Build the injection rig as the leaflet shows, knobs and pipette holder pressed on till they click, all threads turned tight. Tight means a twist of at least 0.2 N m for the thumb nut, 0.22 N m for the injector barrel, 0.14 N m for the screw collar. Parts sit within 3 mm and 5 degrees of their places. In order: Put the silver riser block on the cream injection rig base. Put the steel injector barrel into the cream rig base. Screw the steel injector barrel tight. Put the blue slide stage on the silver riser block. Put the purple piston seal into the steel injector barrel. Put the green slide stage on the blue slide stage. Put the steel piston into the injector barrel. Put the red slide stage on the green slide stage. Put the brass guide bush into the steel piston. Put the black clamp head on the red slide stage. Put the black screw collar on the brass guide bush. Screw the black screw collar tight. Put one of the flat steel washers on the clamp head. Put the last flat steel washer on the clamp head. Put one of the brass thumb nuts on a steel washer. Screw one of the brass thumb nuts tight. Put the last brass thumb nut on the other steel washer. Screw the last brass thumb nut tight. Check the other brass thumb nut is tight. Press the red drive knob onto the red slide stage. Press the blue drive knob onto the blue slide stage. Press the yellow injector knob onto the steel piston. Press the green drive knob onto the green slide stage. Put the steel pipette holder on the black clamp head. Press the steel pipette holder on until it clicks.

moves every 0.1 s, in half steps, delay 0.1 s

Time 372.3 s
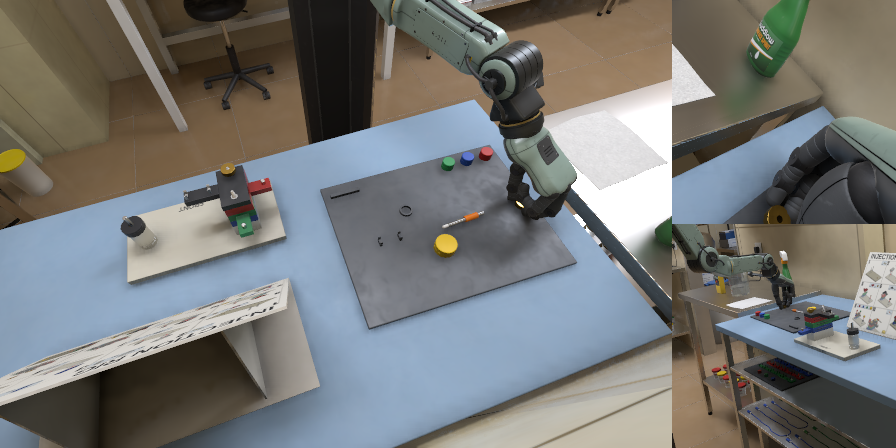C557 R588645349500600500565500424018t519536649i531572650m508572650r487548579e513569435

Rt501509498m500499499
Ri499495499m500498499r500500497
Rr500500497
Rr500500497
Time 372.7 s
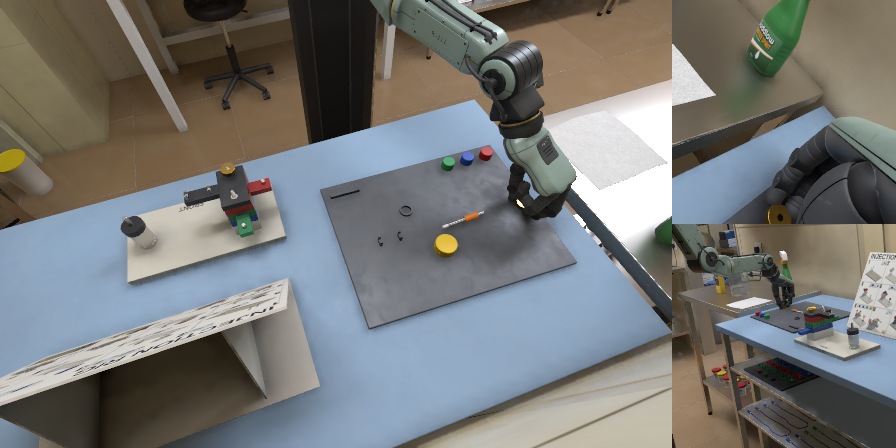C557 R588645349500600500565500424017t519537649i531573650m508573650r487549574e513569435

R500496500r500501497
R497478499500498500500t500508498r500501497
R488458498500496500500
R462446498500492500500m500497499r500501497
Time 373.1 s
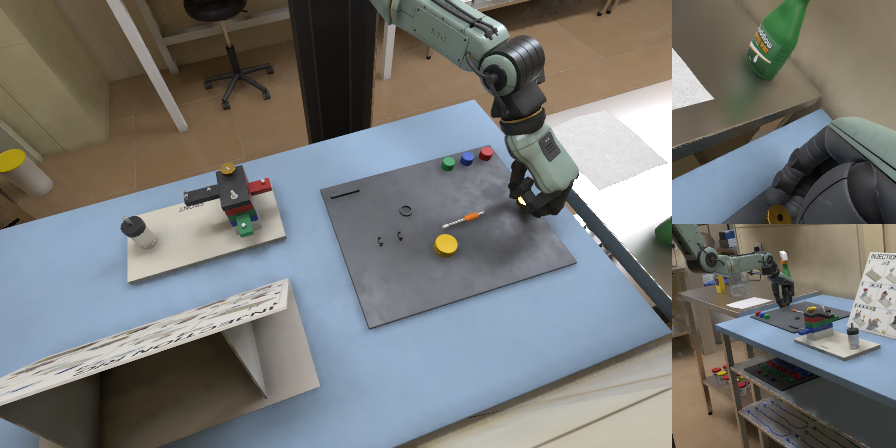C557 R587640349500600500567500425017t519537649i531573651m508573650r487550571e511570436

R433446495500488500500t501509498i499494498
R415452494502486499500t501510498i499493498m500496499r500501498
R406460494502486499500t501511497m500496498r500501499
R402464493501486502500r500501499
